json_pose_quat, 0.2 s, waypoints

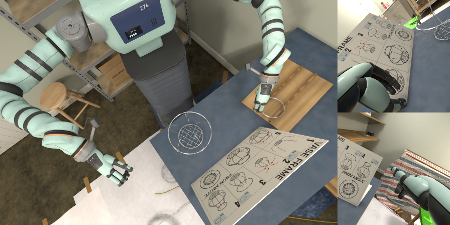R 531 -245 1132, 9 36 -93, 99 9 13, 0, tips 54 80 67, 19 68 88, 4 70 93. L 503 289 946, 7 -5 -100, -81 58 -9, 18, tips 13 -24 104, 18 -55 105, 4 -55 106. Base. Camera 663 -32 1652, -40 -3 -92, 40 89 -20
{"right": {"position": [0.531, -0.245, 1.132], "rotation": [0.086, -0.655, -0.732, -0.166], "gripper": 0.000, "thumb": [0.054, 0.080, 0.067], "index": [0.019, 0.068, 0.088], "middle": [0.004, 0.070, 0.093]}, "left": {"position": [0.503, 0.289, 0.946], "rotation": [0.020, -0.455, 0.890, -0.041], "gripper": 0.018, "thumb": [0.013, -0.024, 0.104], "index": [0.018, -0.055, 0.105], "middle": [0.004, -0.055, 0.106]}, "base": [0.000, 0.000, 0.000]}

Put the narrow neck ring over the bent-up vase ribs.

{"right": {"position": [0.531, -0.246, 1.132], "middle": [0.004, 0.071, 0.093]}, "left": {"position": [0.503, 0.340, 0.930], "rotation": [0.020, -0.423, 0.905, -0.038]}}
